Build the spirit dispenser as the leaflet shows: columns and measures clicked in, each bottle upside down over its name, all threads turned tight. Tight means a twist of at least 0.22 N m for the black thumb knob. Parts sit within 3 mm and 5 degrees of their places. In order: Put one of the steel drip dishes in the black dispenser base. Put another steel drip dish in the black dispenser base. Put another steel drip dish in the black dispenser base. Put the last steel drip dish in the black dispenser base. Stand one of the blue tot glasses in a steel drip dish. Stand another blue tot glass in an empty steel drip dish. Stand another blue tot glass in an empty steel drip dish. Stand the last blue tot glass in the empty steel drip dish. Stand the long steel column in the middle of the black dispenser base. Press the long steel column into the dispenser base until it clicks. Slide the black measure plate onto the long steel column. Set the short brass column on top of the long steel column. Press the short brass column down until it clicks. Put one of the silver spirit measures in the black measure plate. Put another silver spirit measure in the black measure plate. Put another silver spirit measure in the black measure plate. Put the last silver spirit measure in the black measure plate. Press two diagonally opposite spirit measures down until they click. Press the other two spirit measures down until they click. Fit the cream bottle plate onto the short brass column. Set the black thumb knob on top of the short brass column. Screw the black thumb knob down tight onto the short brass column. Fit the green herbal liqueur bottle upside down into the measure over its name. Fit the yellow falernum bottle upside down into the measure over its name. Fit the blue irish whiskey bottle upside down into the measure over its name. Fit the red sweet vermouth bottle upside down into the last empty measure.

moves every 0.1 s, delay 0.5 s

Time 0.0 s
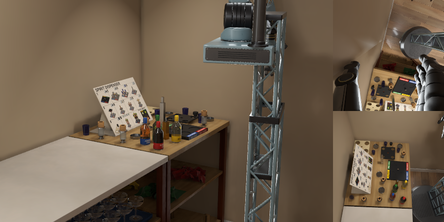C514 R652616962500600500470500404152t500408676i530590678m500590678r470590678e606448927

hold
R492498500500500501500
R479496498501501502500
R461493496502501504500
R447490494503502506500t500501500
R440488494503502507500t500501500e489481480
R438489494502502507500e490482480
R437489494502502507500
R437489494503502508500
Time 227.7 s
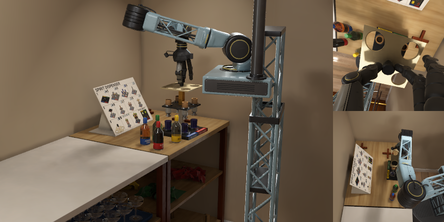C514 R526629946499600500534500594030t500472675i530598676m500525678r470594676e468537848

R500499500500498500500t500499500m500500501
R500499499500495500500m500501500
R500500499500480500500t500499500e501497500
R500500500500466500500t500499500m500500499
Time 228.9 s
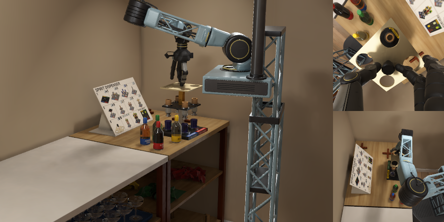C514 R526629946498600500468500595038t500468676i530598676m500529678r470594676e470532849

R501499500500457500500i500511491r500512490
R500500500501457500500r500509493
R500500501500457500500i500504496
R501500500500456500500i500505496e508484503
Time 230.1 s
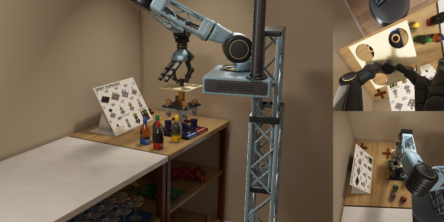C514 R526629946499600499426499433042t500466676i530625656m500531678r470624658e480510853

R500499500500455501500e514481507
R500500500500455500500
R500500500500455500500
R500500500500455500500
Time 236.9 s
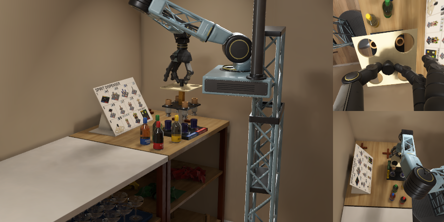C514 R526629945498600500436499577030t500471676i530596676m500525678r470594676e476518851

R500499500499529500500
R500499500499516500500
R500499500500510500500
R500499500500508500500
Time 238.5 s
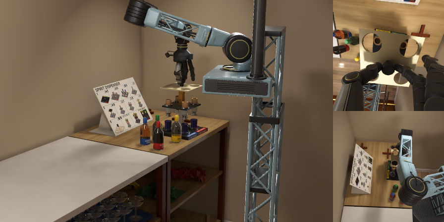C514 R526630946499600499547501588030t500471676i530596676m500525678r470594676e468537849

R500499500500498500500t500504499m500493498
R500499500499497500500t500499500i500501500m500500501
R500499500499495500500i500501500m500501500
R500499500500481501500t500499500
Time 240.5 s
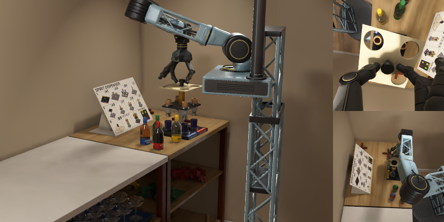C514 R526629946498600499404498527042t500466676i530623658m500532679r470624658e472526850

R500499500500456500500
R500500499500456501500
R500500500501456501500e509483503
R501500501501456500500
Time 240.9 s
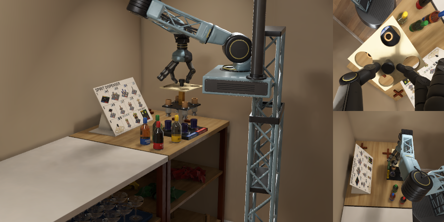C514 R526629946499600499406498465042t500466676i530625657m500532679r470625657e475520851

R500500500500456500500
R500499500500456500500
R500499500500456500500e511482504
R500499500501456500500
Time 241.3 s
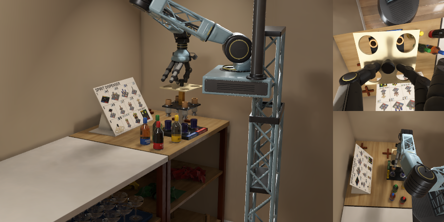C514 R526629946498600499440498420042t500466676i530625657m500532679r470625657e478514853

R499500500501456500500
R500500500500456500500e514482506
R501500500500455500500
R500500500500454501500e516481508
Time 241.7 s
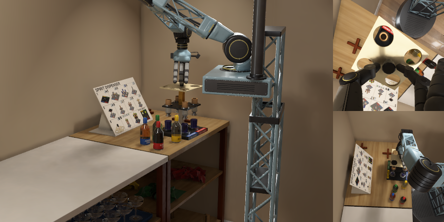C514 R526629946498600499500499400042t500466676i530625657m500532679r470625657e482507854

R500500500500454501500
R500500500500454500500
R500499500501454500500
R500499500501454501500e520480509
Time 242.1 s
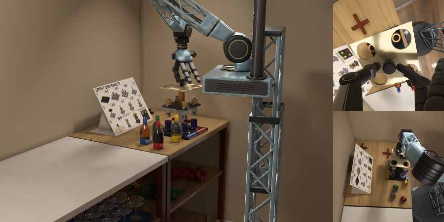C514 R526629946499600499560500420042t500466676i530625657m500532679r470625657e488499857

R501500500500453501500
R500500500500452500500
R500500500500452500500
R500499499501452500500
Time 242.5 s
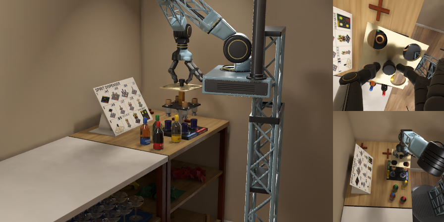C514 R526630946499600499597501475042t500466676i530625657m500532679r470625657e495491860

R500500500501456500500
R500500500500460500500e518488510
R500500500500465500500e522487513
R501500500500472501500e534481519
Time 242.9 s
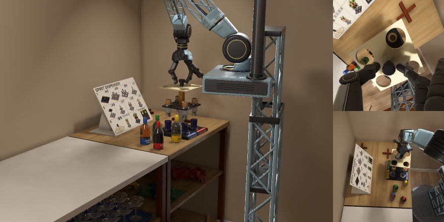C514 R526629946498600499590502543042t500466676i530625657m500532679r470625657e504482865

R502500500500479501500e542479523
R501500500500483500500e542482523
R499500500500483500500e539486522
R499500500500483500500e536489520
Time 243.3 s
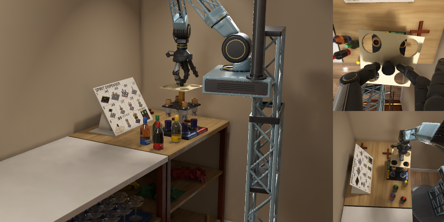C514 R526629946499600500548501588042t500466676i530625657m500532679r470625657e513475869

R500499500500486501500e528492516
hold
hold
hold
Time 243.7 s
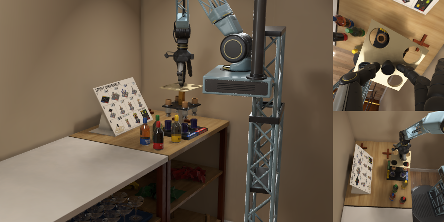C514 R526630946499600500518501598042t500466676i530625657m500532679r470625657e528468877

hold
R501500501500501500500t500504500m500496500
R500500500500502500500t500507500m500494500
R500500500500502500500t500510500
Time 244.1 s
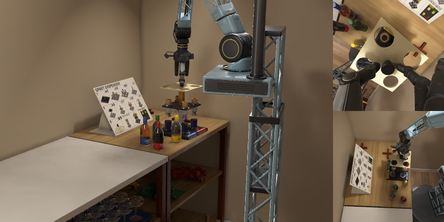C514 R526629946498600500502500600042t500466676i530625657m500532679r470625657e539464883

R500500500500505500500t500505500m500494500
R500500500500521500500t500499500m500498500
R500500501500539499500t500504498m500492497r500499501
R500500501500547499500t500509497i500496504m500487495r500495504
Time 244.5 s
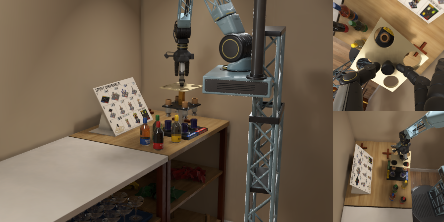C514 R526629946498600500504500600037t500468676i530625657m500529679r470625657e539464883

R499500500500549500500t500513496i500491507m500483494r500491507
R500499501500549500500i500491507r500492507
R500499501500549500500i500492506r500492506
R499499501500548499500i500492506r500492506
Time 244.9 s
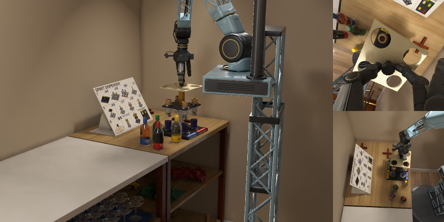C514 R526629946498600500532501595032t500470676i530625657m500526679r470625657e536465881

R500499501500548499500i500492505r500492506
R500499501500549500500i500492505r500492505
R500499501500549500500i500492505r500493504
R500499501500549500500i500492505r500497502
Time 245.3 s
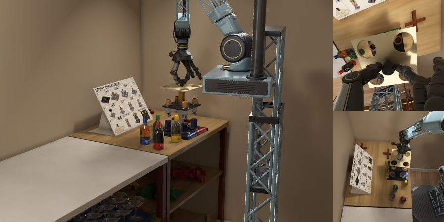C514 R526630946498600500586502550030t500472676i530615664m500525678r470616664e527468877

R500499501500548499500i500492504r500496502
R500499501500548499500
R500499501500549500500i500496502r500498501
R500499501500549500500i500496502r500497501
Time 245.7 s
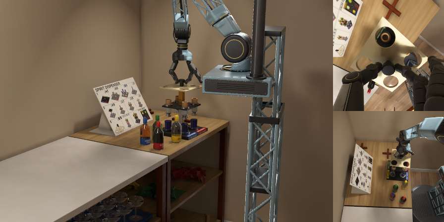C514 R526630946499600500598501482030t500472676i530606671m500525678r470605671e517473872

R500499501500548500500
R500499501500548499500
R500499501500547499500r500496502
R500499501500546500500
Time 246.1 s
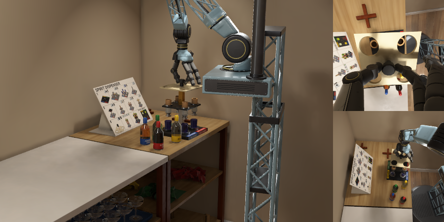C514 R526630946499600499563500422030t500473676i530598675m500526678r470602673e507480866

R500499500500546500500m500482494r500496502
R500499500500547500500
R499499500500547499500
R500499501500546499500
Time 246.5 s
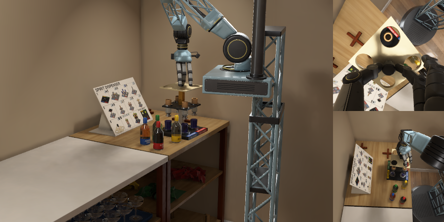C514 R526630946499600499507499400030t500473676i530595676m500526678r470599674e499486863

R500499501500545500500
R500499501500544500500
R499499501500544500500
R499499501500544499500
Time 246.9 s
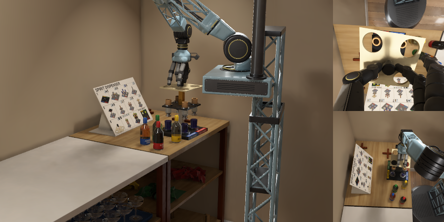C514 R526630945499600499436499423030t500473676i530595676m500526678r470596676e489497858

R500499501500544499500
R500499501500545500500
R500499501500545500500
R500499501500544500500
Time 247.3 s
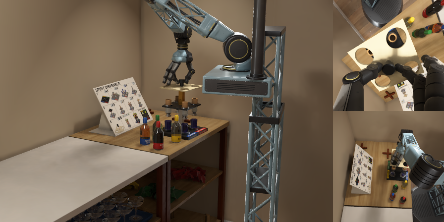C514 R526630945499600499405498469030t500473676i530595676m500526678r470595676e484503856

R500499501500544500500
R500499501500544500500
R500499501499545500500
R500499501499545499500e491519497
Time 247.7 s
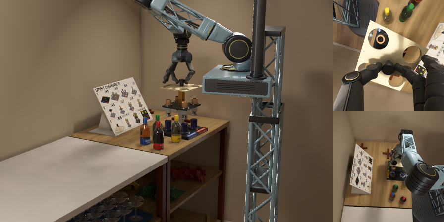C514 R526630945499600499409499541030t500472676i530595676m500525678r470595676e478513853

R500499500500544499500
R500499500500543500500
R500499500500538500500
R500499501500525500500
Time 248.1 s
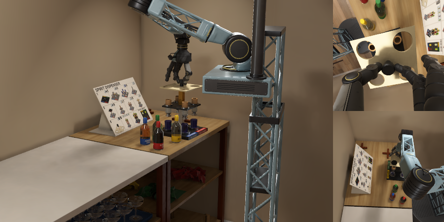C514 R526630946498600499451500587030t500472676i530595676m500525678r470595676e475519852

R500499500500513500500
R500499500500508500500
R500499500499507500500
R500499500500507500500t500510497m500486495r500499500
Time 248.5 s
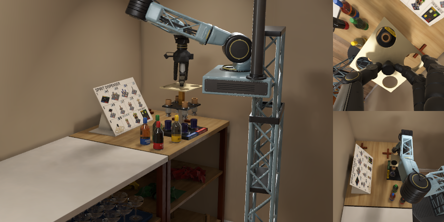C514 R526630946499600500510501599030t500472676i530595676m500525678r470595676e472526850

R500499500500507500500t500511496m500484494
R500498500500507500500e499504500
R500499500500507500500
R500499500500506500500
